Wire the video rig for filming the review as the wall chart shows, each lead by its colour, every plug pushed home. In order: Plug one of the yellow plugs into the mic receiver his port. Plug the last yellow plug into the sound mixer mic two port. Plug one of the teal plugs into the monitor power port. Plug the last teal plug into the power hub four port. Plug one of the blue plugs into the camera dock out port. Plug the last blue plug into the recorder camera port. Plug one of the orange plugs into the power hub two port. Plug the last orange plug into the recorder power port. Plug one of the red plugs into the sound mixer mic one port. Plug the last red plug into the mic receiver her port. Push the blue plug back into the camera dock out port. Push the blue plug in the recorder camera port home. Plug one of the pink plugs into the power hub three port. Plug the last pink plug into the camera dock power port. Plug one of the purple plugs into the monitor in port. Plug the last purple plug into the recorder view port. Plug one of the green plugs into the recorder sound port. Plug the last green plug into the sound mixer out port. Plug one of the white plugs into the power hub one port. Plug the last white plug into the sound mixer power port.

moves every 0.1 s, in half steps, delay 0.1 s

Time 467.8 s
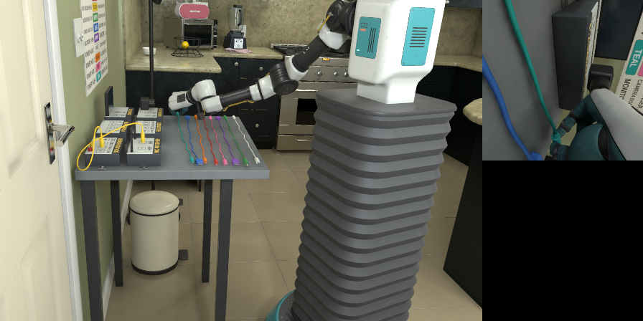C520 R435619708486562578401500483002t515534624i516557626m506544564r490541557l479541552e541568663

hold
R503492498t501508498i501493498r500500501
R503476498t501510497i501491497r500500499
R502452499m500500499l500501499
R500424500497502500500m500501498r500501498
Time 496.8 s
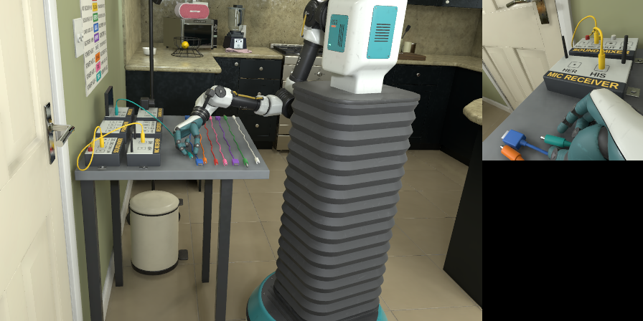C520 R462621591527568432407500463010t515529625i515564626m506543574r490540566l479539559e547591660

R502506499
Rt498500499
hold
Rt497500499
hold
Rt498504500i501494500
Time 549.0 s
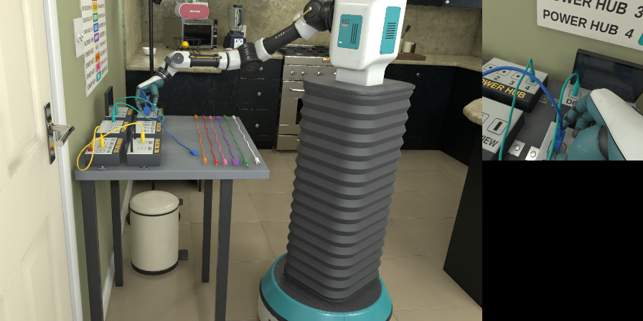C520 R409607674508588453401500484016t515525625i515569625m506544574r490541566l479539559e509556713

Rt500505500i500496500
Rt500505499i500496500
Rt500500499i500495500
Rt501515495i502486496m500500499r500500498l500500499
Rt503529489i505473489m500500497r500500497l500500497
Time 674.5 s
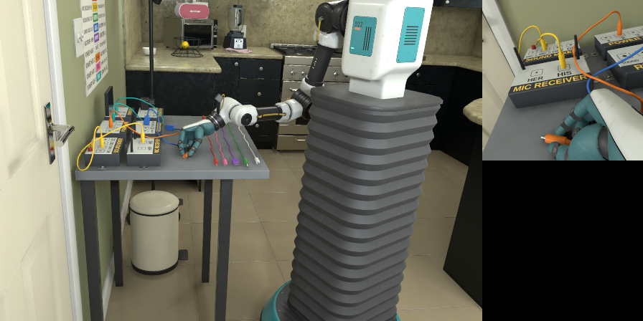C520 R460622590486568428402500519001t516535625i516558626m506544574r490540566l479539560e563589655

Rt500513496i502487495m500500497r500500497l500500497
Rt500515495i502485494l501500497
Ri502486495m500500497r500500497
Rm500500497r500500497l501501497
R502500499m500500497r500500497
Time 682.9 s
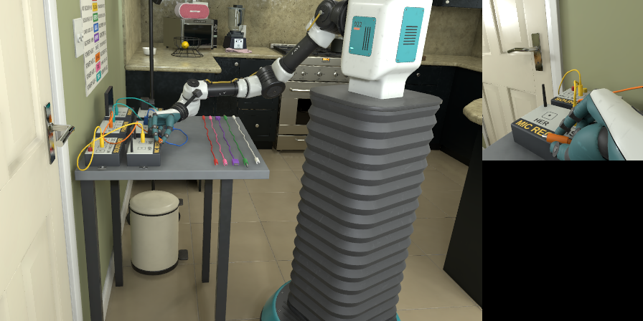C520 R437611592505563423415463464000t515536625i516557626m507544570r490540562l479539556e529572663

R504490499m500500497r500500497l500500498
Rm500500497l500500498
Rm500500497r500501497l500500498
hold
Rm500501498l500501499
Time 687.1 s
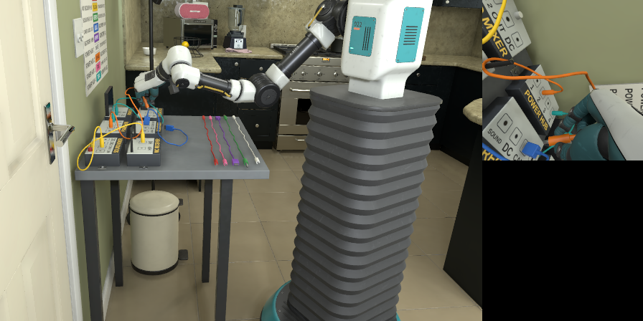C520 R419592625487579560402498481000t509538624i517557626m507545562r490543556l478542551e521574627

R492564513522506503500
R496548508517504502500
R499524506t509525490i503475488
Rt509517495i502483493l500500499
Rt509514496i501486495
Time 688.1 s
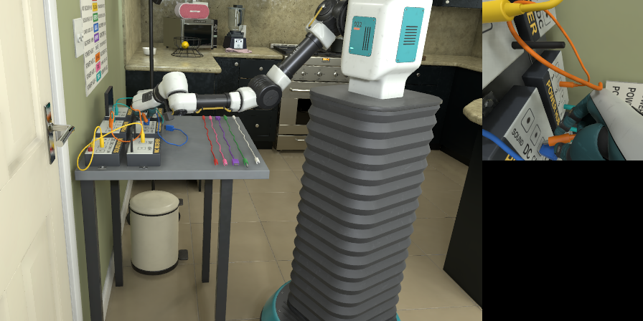C520 R418604628488569572401499485000t509537624i517557626m507545562r490543555l478542550e522574623

hold
hold
hold
hold
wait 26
R504496499499502506500
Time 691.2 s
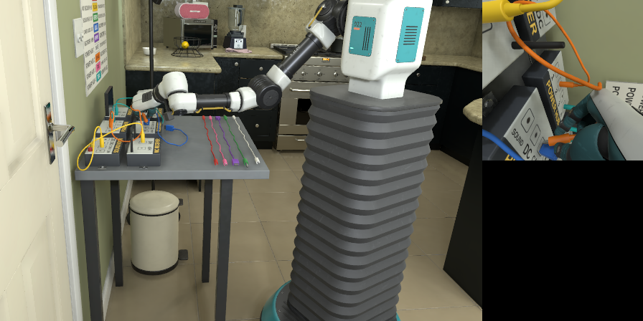C520 R418604628488569572401499485000t509537624i517557626m507545562r490543555l478542550e522574623

R504496499497502510500
R504496499497502512500
R504496502497500512500
R506496501495500514500
R504496499495502514500
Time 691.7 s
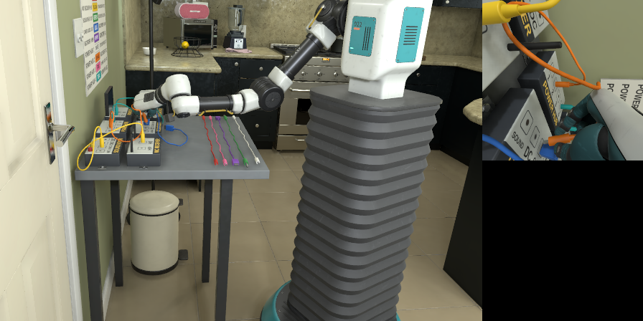C520 R418604628482570570402489486000t509537624i517557626m507545562r490543555l478542550e525576625

R504496499497502512500
R504496499497502512500
R504496499497500512500
R504496502494500512500
R504496502494500512500
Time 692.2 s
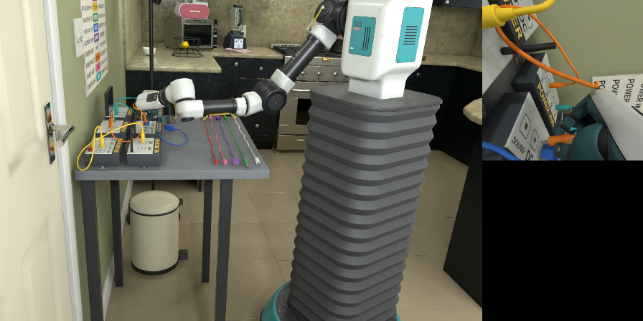C520 R418604628477570568403480487000t509537624i517557626m507545562r490543555l478542550e527578627

R504496502495502514500
R504498499497502512500
R504498499497502512500
R504496499497500512500
R506496501497500512500
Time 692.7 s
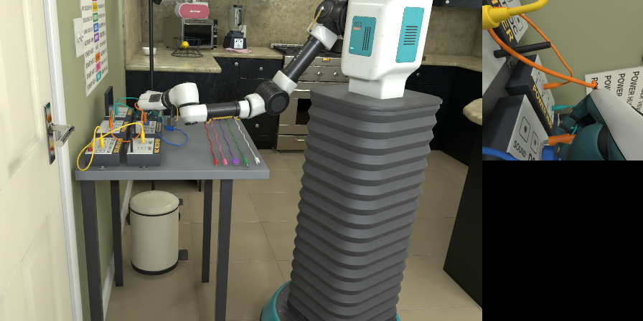C520 R418604628470569565405469489000t509537624i517557626m507545562r490543555l478542550e529580629

R506496501497502512500
R504496499496502511500
R504496499498500507500
R503496500
hold
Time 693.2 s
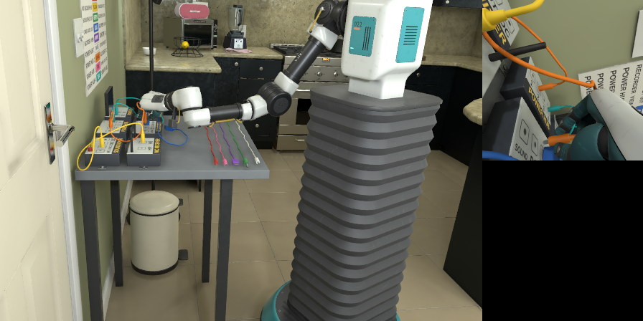C520 R418604628465569564408461491000t509537624i517557626m507545562r490543555l478542550e531581631

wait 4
R503496500
hold
hold
R503496500
hold
R503498500
R503502500501500502500
R504506499504500502500
R504508499504498502500
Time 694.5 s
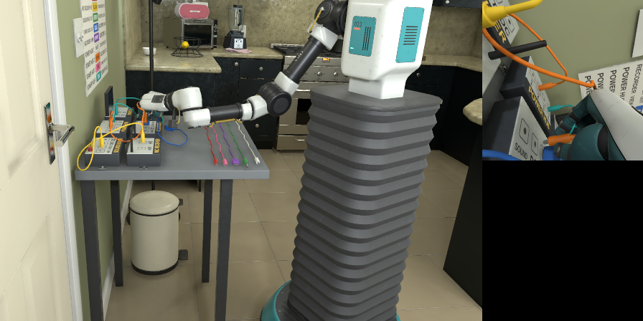C520 R418605628464568564408461491000t509537624i517557626m507545562r490543555l478542550e532581631

R503508498
R502506499
R502504499
R503504500
R504504499
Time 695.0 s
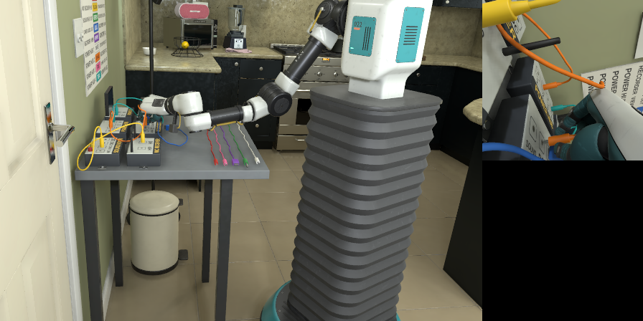C520 R418607628463567565409461489000t509537624i517557626m507545562r490543555l478542550e532582631

R506506501
R506506501t507516495i502483494l501500501
R504508502502500499500t507519494i502480492
R503508500t507521492i503477490
Rt508524491i505475489
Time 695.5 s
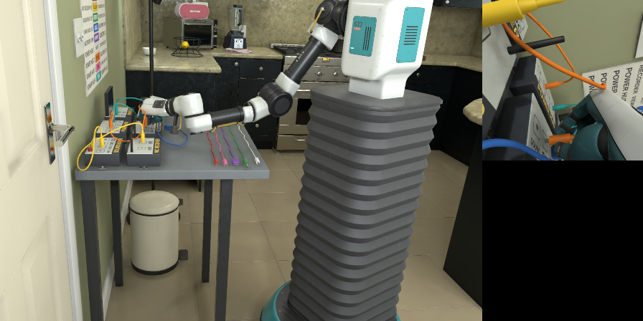C520 R419609628463567565409460489000t509538624i515558626m507545562r490543556l478542551e532582631

Rt508526489i505472487
R501502502t509528488i505470485
R500500500
hold
hold
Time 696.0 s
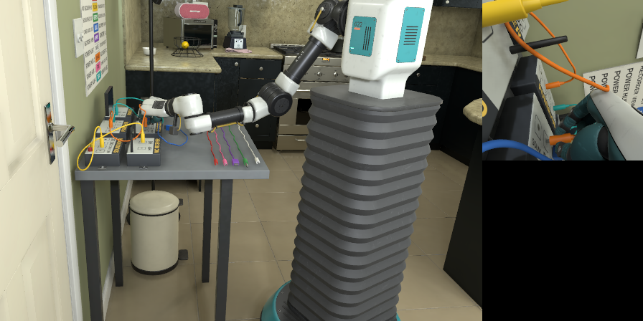C520 R418609628463566565409461489000t508538624i517557626m507545562r490544556l478542551e532582631

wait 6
Rt509525490i504474488m500500501r500499501
Rt508512496i502486494m500499505r500498503l500500502
Rt507498500i499500498m499499509r500499505l501497505
Rt507493500i499505499m499499509r500498505l501497507
R503498500t507493500i498505499r500499504
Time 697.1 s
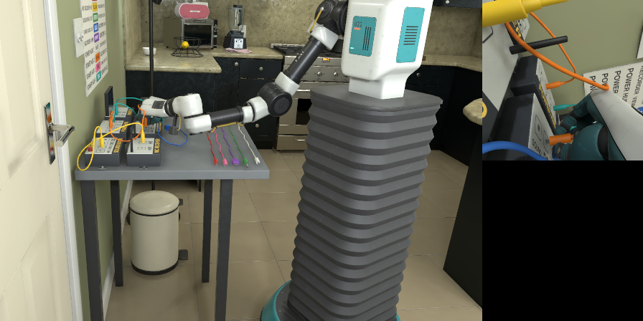C520 R418609628464567565409461489002t512535624i516560625m506544571r490541561l479539556e532582630

Rt505494500i499504500m500499503r500499503l500500504
Rt501498500i499502500m500500502r500500503l500500502
Ri500500501
Rr500500502
Ri500499500
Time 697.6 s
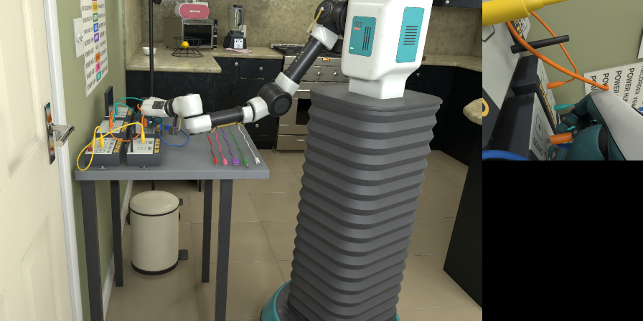C520 R418609628464567565409461489008t516530624i515563626m506544574r490541565l479539560e532582631

R503490500
R502478503
R502468503
R501464504
R502472503r500500501
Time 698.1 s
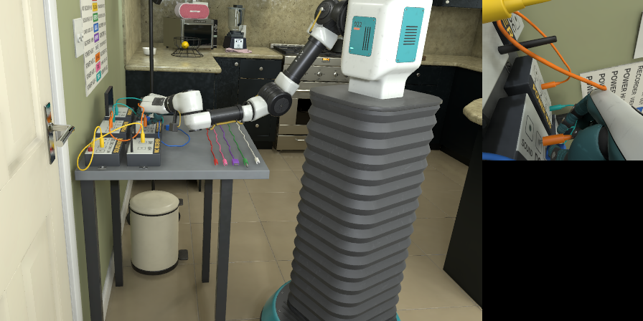C520 R418605629464567565409461489008t516530624i515562626m506544574r490540566l479539560e532581632

R501482502
hold
hold
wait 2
R500496497
Rm500499500
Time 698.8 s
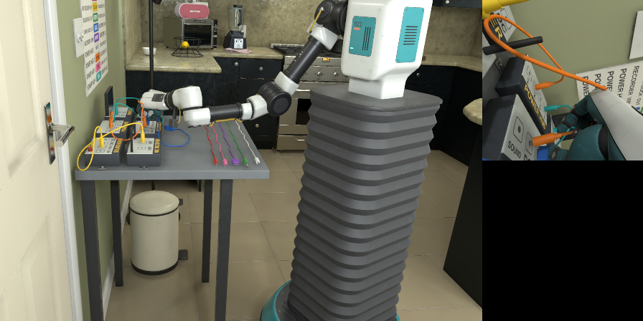C520 R418603629464567565409461489008t516530624i515562625m506544574r490540566l479539560e532581632

R500496497
hold
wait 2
Rt499503500i500495500m500501500
hold
Rt500503501i501495500
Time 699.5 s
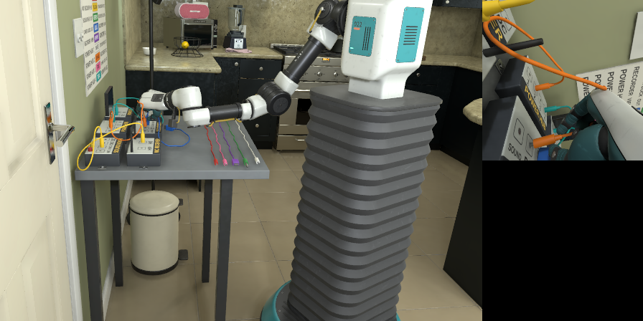C520 R418603629464567565409461489005t515532624i516560626m506543574r490540566l479539560e531581631

Rt500503501i501494500
Rt500504500
Rt500502499i500497499
Rt501510497i502489496m500500499r500500499l500500499
Rt502519494i503481493m500500497r500500497l501500497
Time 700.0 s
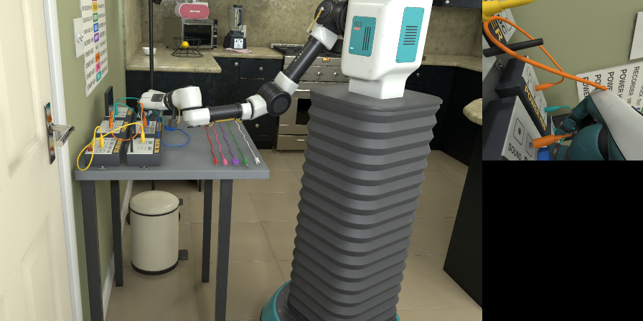C520 R418603629464567565409461489001t515534625i516556626m506544574r490540566l479539560e531581631

Rt503525491i505475489
Rt503523491i504478490m500500497r500500497l501501497
Rt504513495i503487494m500500497r500500497l501500497
Rt504506498i501494497m500500497r500500497l500500498
Rt505504499i501495498m500500497r500500497l500500498
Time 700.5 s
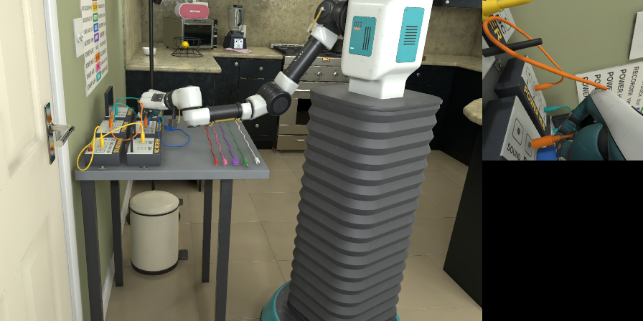C520 R418603629464566565409461489000t511543622i517548624m506543569r490540562l479539555e531581631

Rm500500497r500500497l500500498
Rm500500497l500501498
Rm500500497r500501498l500501498
Rm500501498
Rm500501498r499501498l500501499
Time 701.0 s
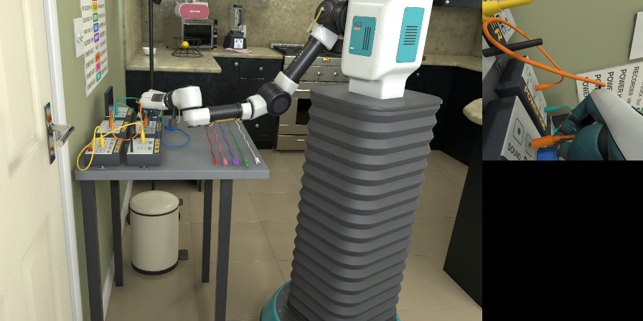C520 R418603629464567565409461489000t511541623i517549624m506544564r490541558l479540552e531581631

Rm500501499r499501499
Rl500501499
Rr500501499
Rt504504499i500497499m500500501r500501500l500500501
Rt504497500i499505500m500498504r500500503
Rt504490501i498513501m500498507r500498508l501498504
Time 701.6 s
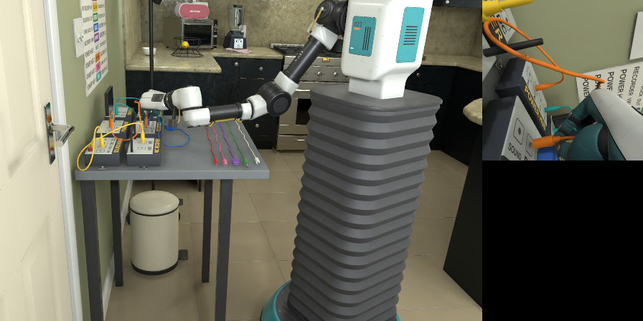C520 R418603629464567565409461489000t511541623i517550624m506545564r490542557l478541551e531581631

Rt504489502i498514501m500499506r500499506l501498507
Rt503490502m500500505
Rt501494501m500500504r500500504
Rt501498500i500502500m500501505r500500504l500500502
Rt500501500m500501505r500500504
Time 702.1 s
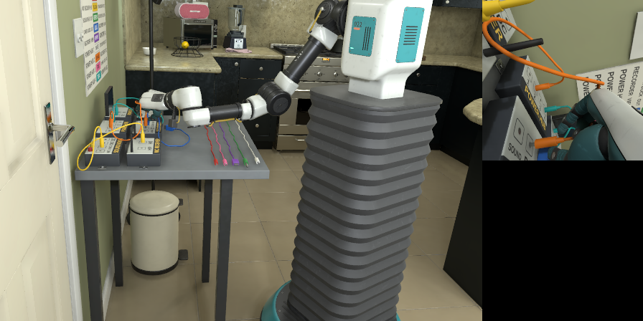C520 R418603629464567565409461489011t515528625i515564625m506543573r490541565l479539559e531581631

Rm500501503r500500502
Rm500500499r500500499
R505488494
R510476487
R513470480
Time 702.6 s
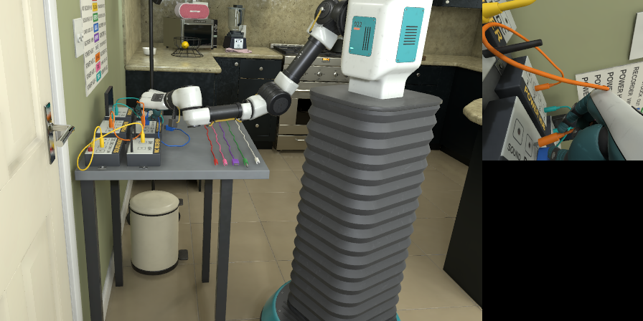C520 R418602628464567565409461489010t515529625i515564625m506544575r490541567l479539560e531581631

R514470482
R510478487
hold
hold
hold
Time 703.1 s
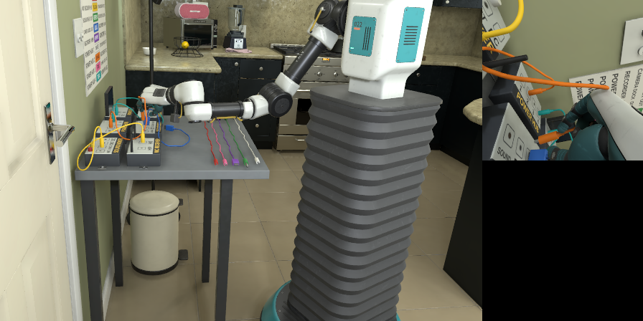C520 R420598625464567565409461489010t515529625i515564625m506544575r490541566l479539560e532582630

R502496499
hold
R506502498
R509508498
R509512498
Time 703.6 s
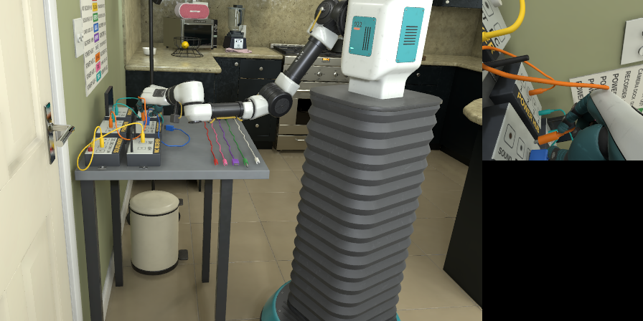C520 R420599625464567565409461489010t515529625i515564625m506544575r490541566l479539560e532582629

R506510498
R506508498
R507506500
hold
R504498499
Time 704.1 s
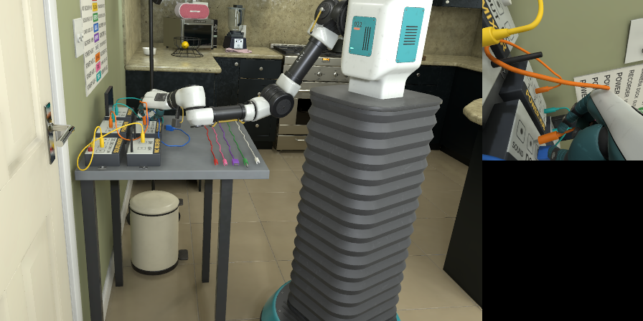C520 R421602625464567565409461489010t515529625i515564625m506544575r490541566l479539560e534582630

hold
hold
hold
R503498500
R503502500
R503504500
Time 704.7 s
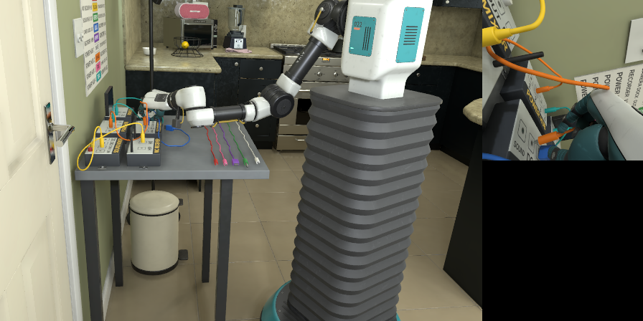C520 R421602625464567565409461489010t515529625i515564625m506544575r490541566l479539560e534583630

R503504500
R503502500
R503502500
hold
hold
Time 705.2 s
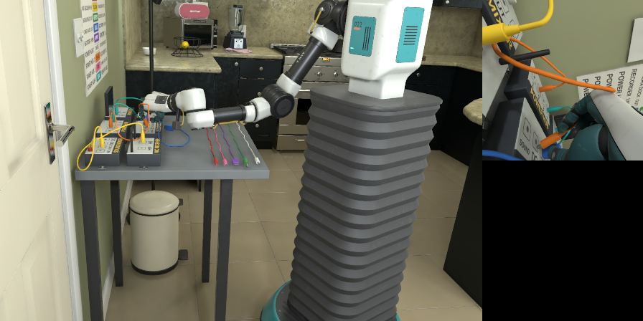C520 R421604625464567565409461489010t515529625i515564625m506544575r490541566l479539560e534583630

R502496499
hold
hold
hold
R503490500
R503484500
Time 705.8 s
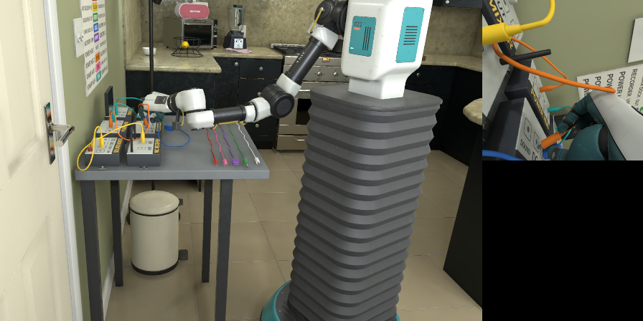C520 R421604625464567565409461489010t515529625i515564625m506544575r490541566l479539560e534583630

R503480500
R502482499501500502500
R502486499502500503500
R502492499501500504500
R503494500502500506500
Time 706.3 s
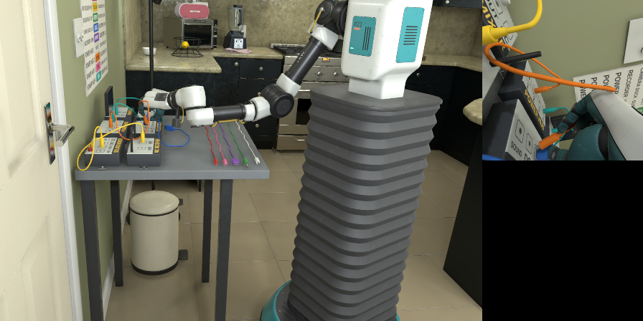C520 R421601625463566566409460488010t515529625i515564625m506544575r490541566l479539560e534583630

R501496502
R501496502504500505500
R501496502504498505500
R503496500504498505500
R501496502
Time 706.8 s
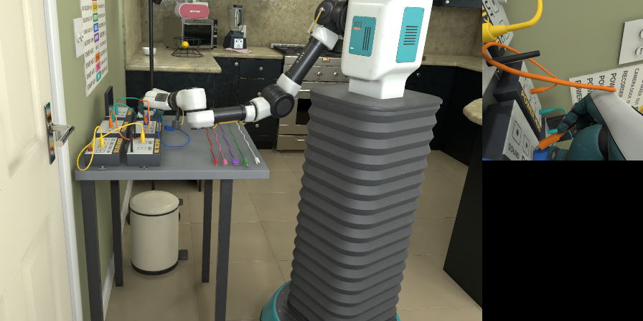C520 R421601626460563567411457487010t515529625i515564625m506544575r490541566l479539560e534583630

R500496500502500503500
R500496500504500505500
R502494499504500505500
R503496500502500506500
R501496502502498506500
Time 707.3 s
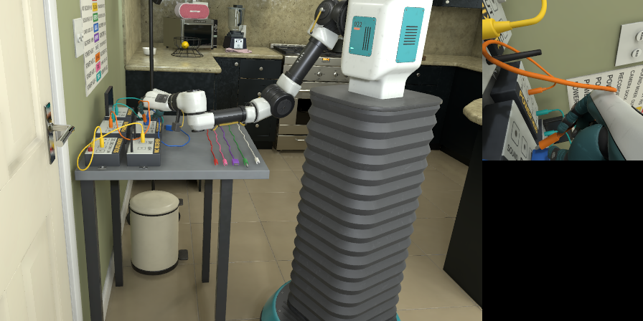C520 R420600626458560568412454486010t515529625i515564625m506544575r490541566l479539560e534583631

R501496502504498505500
R500494500
R500496500502500503500
R500496500502500506500
R501496502504500505500
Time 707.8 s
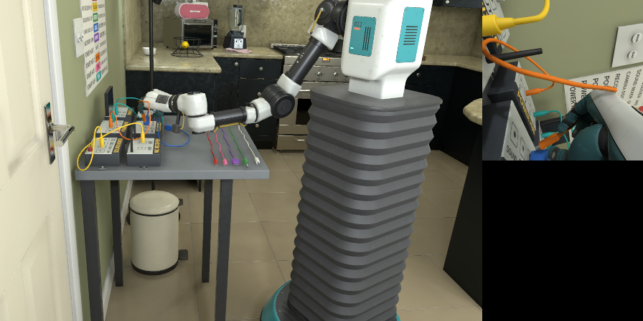C520 R420600626455557569414452484010t515529625i515564625m506544575r490541566l479539560e534583631

R501496502504500505500
R501494502504500505500
R500494500502498506500
hold
R501496502502500503500
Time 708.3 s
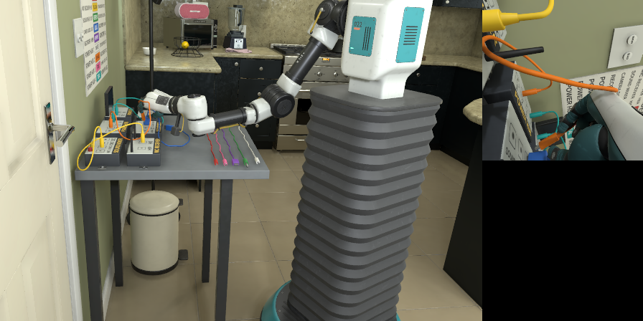C520 R419600627453553570416448482010t515529625i515564625m506544575r490541566l479539560e535583632

R501496502504500505500
R501496502504500505500
R502496499504498505500
R500496500504500505500
R501496502502500506500
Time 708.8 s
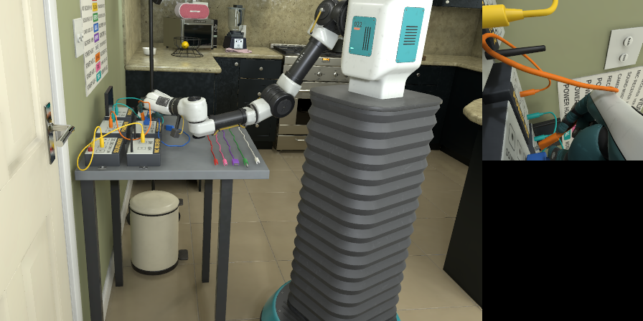C520 R419600627451550571418446481010t515529625i515564625m506544575r490541566l479539560e535583632

R501494502502500506500
hold
R501496502502498503500
R501496502504498505500
R501496502502500503500
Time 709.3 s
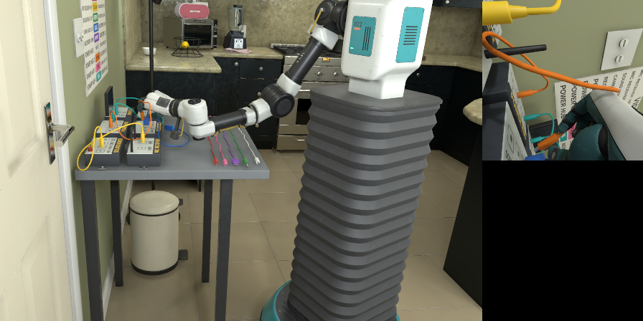C520 R418599627448547572420444479010t515529625i515564625m506544575r490541566l479539560e534583633

R502496499
hold
hold
hold
R503494500t500491499i500509500
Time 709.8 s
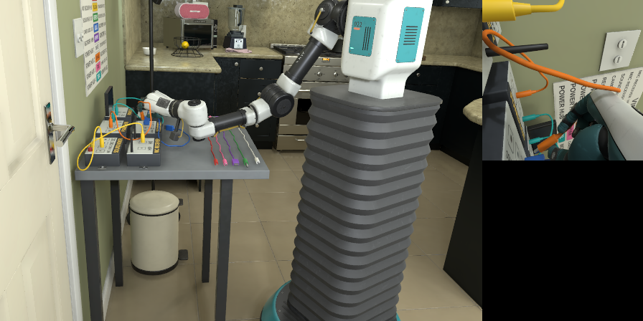C520 R418600627448545572421443479010t515529625i515564625m506544575r490541566l479539560e534583633

R503492500t500479499i500521500
R503490500t500481500
R502490499
R502490499
R503490498
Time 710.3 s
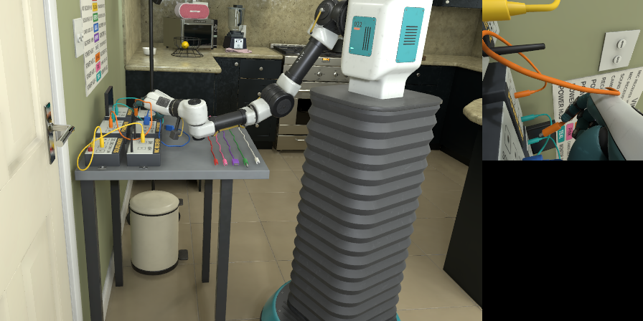C520 R418599628448545572421443479039t515510624i515584625m506544575r490541566l479539560e534583633

R504490499
R504492499
R503494500
hold
hold
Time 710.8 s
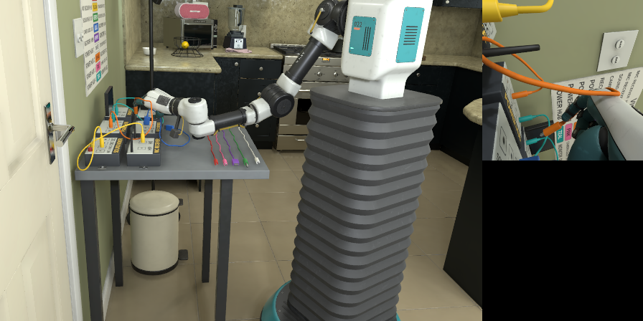C520 R418598627448545572421443479041t515508625i515585625m506544575r490541566l479539560e534583633

hold
hold
hold
R503482498t500504500i500496500
R503470498t500512500i500487500
R505462496
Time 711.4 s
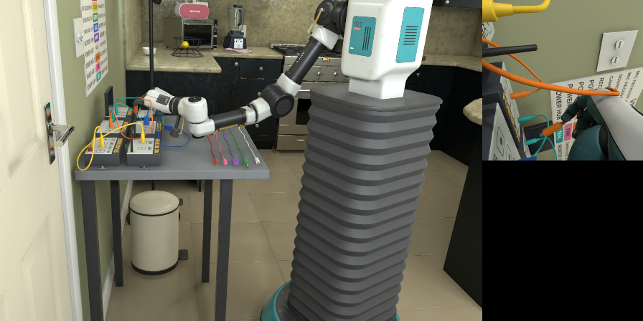C520 R418596627448545572421443479038t515511625i515582625m506544575r490541566l479539560e534583633

R505462496t500510500i500488500
R505462496t500509500i500496500
R506462498t500503500i500496500
R509462498t500504500
R513462498500500497500t500504499i500494499m500500499r500500499l500500499
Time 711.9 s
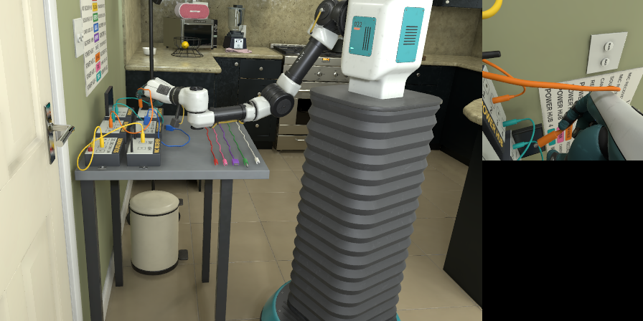C520 R419588627448545572421443479017t515524625i516569625m506543574r490541566l479539560e534583634

R520464497500500493500t500501500i499500500m499500500l501500500
R528468497497502490500t500508498i500493498m500500499r500500499l500500499
R533476497499502488500t500499500i500501500m500500501r500499500l500500501
R534480499498502487500
R537484499498502487500m500500501
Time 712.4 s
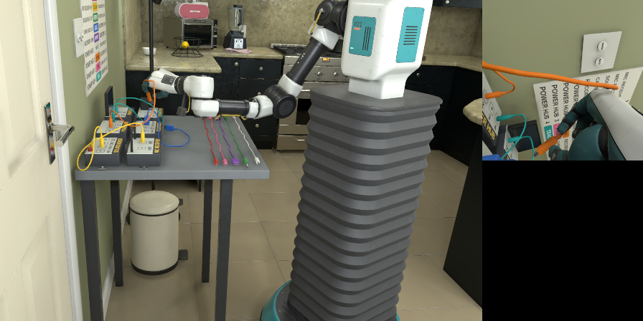C520 R424581626452550572417449480010t515529624i516565624m506543574r490540566l478539560e536584634

R538486501496502485500
R538488501498502484500
R537488499498502484500
R537488499498502487500
R533490500498502487500
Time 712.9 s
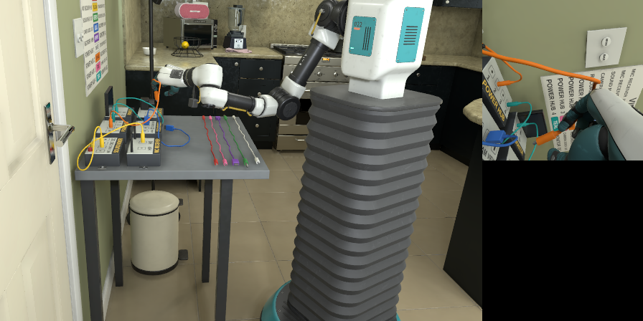C520 R433579627460558571410459482014t515526624i516567625m506543575r490540566l478539560e540586634

R521492502
hold
hold
hold
hold
